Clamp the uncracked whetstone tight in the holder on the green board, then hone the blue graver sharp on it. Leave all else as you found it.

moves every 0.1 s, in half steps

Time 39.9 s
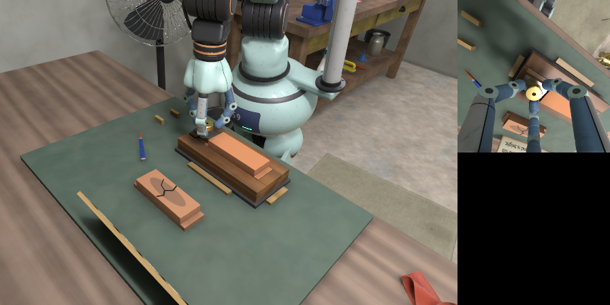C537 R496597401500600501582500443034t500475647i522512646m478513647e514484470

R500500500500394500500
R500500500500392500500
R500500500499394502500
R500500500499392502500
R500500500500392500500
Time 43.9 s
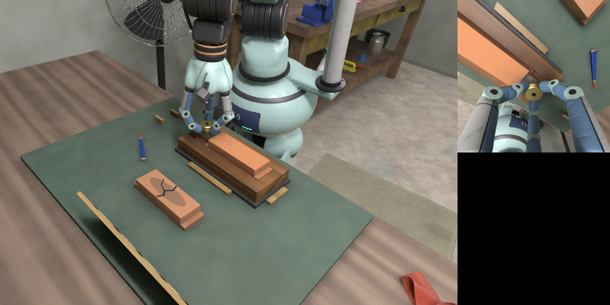C537 R496597401500600501424499565022t500481647i517509646m483510647e515483470

R500498500500608500500
R500498500500606500500
R500498500500600500500
R500498500500564500500
hold
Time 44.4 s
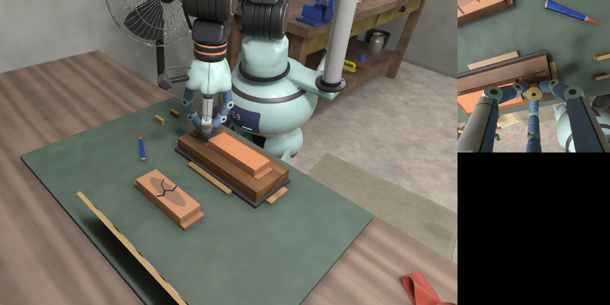C537 R496597401500600501502499600022t500481647i517509646m483510647e514484469

Rt500508496i490495496m509493495
Rt500507497i492496497m507494496
hold
hold
R502496501i492496496
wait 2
R500496500500498500500t500506498i493496497m507495497
R500496500500494500500t500502499i497499499m502498499
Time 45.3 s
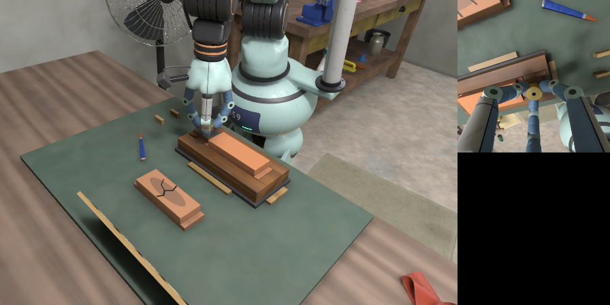C537 R496597401500600501502499600023t500481647i517510647m483510647e515484469

R500496500500486500500t500499500i501501500m499501500
R500498500500474500500t500497500i503502500m497502500
R502498501500440500500t500495500i505502500m496503500
R502498501500408500500t500495500i505502500m496503500
R500500500500396500500i503501500m497502500
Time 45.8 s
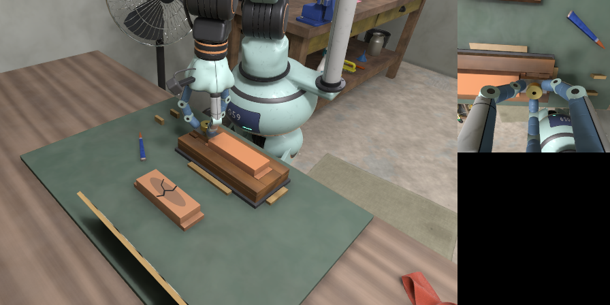C537 R496596401500600501467499595031t500477647i520512647m480512647e515483470

R500502500500394500500i501501500
R500502500500392500500
R500500500500392500500
R500500500500394500500
R500500500500392500500
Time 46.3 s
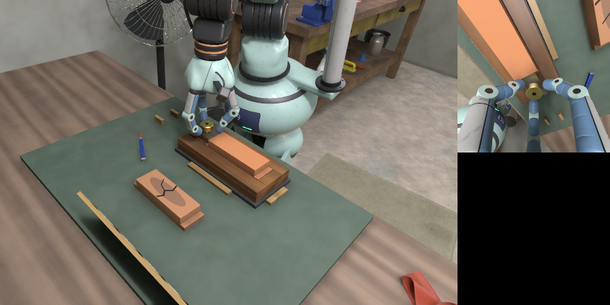C537 R496596401500600501401500512036t500474647i522513647m478513647e515483470

R500500500500392500500
R500500500500392500500
R500500500500394500500
R500500500500392500500
R500500500500392500500
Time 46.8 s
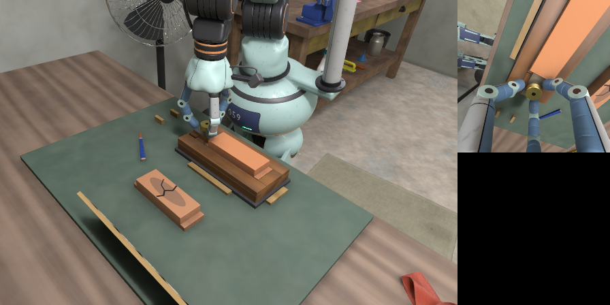C537 R496596401500600500430500429036t500474647i522513647m478513647e515483470

R500500500500392500500
R500500500500392500500
R500500500499392502500
R500500500499392502500
R500500500502392501500
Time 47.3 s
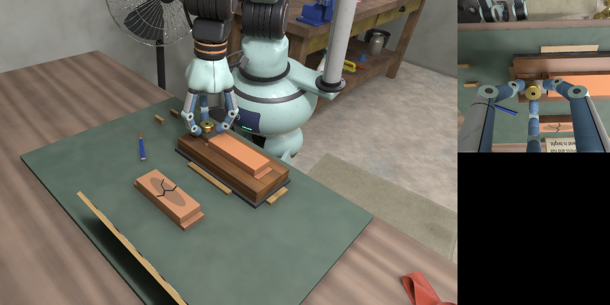C537 R496596401500600500534500406036t500474647i522513647m478513647e515483470

R500500500502392501500
R500500500500392500500
R500500500500392500500
R500500500500392500500
R500500500500392500500
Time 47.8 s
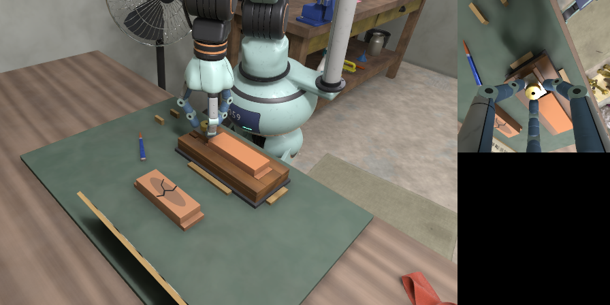C537 R496596401500600501598500480036t500474647i522513647m478513647e515483470

R500500500499392502500
R500500500499394502500
R500500500500392500500
R500500500500392500500
R500500500500398500500
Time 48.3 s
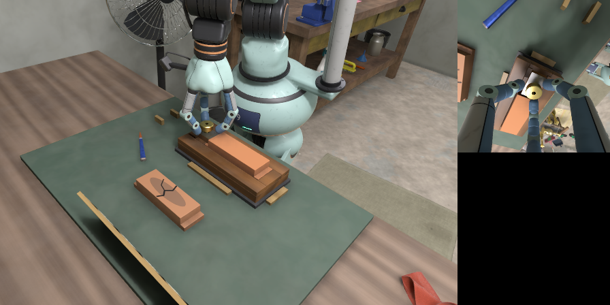C537 R496596401500600501568499574036t500474647i522513647m478513647e515483470

R500500500500438500500
R500500500500480500500
hold
hold
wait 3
R500502500
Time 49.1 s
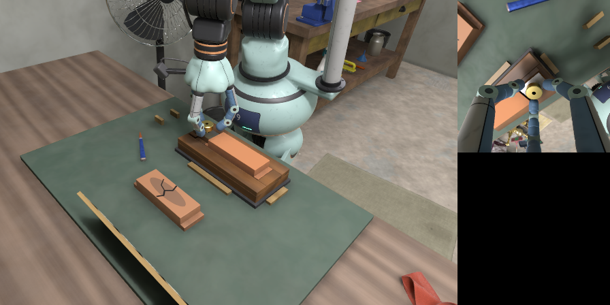C537 R496596401500600501545499589036t500474647i522513647m478513647e515483470

hold
hold
hold
R500500500500502500500t500506500i495497500m505497500
R500500500500506500500
R500500500500514500500t500506500m505497500
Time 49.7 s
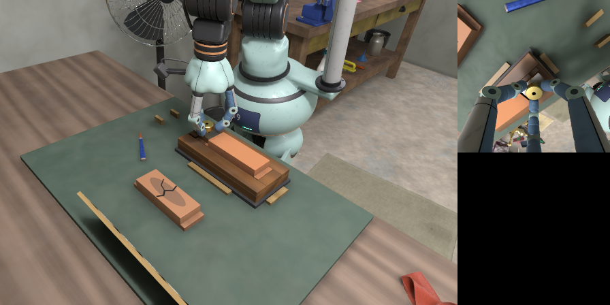C537 R496596401500600501548499588027t500479647i519511647m481511647e515483470

R500500500500526500500t500506500i495497500m505497500
R500500500500560500500t500501500i499499500m505497500
R500500500500592500500t500500499m503498499
R500502500500604500500t500506497i493497497m505497497
R500502500500606500500t500511495i488494494m509494494
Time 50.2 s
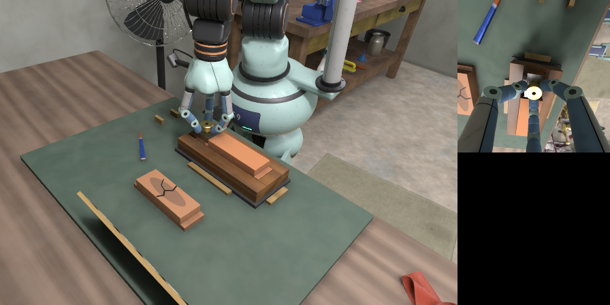C537 R496597401500600501590500544024t500480647i518510647m484510647e515483470

R500502500500608500500t500513495i485492493m513493493
R502500501500608500500
R502500501500608500500m512493494
R500500500500608500500
R502500501499608497500i487493494
